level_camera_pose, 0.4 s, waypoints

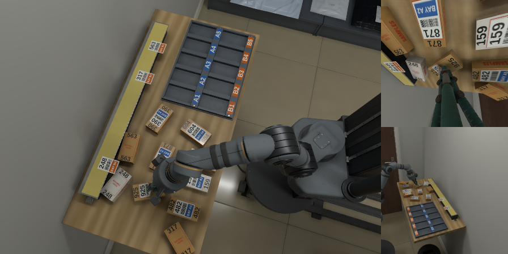R -128 1029 149, -43 90 -8, 88 43 18, 5. Camera 1028, 0 94 34, 100 0 0
R468757287457590492588543518005

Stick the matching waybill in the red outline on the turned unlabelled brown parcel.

R468761287457590496588543520000
